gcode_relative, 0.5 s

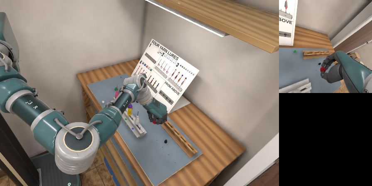R 581 -304 144, 0 0 -100, 82 -58 0, 12, tips 14 32 125, 24 60 125, 7 60 125, -10 41 61, -22 40 55. Camera 239 -706 750, 39 65 -66, 89 -44 10

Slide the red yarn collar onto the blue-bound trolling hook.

G91 G1 X-30.8 Y46.1 Z22.7 A0.2 B0.1 C20.1 S0.0
